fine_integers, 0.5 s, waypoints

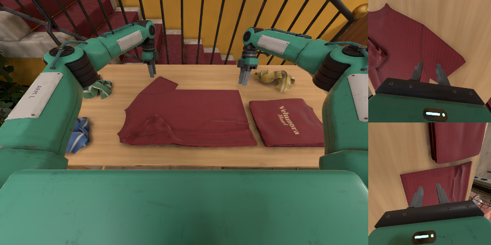R 680 -323 927, -47 1 -88, -88 -10 47, 35. L 757 184 927, -23 0 -97, 97 -12 -23, 35. Base. Head 0 57. Camera 129 0 1384, 53 0 -85, 0 -100 0
68038,-32330,92688,20546,-18596,-5245,3490,75713,18381,92655,-22207,-19750,2598,3488,0,0,0,16,10010

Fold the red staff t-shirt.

67964,-32382,92746,20559,-18614,-5225,3490,75662,18377,92731,-22212,-19766,2574,3488,4665,172,-2,17,9993
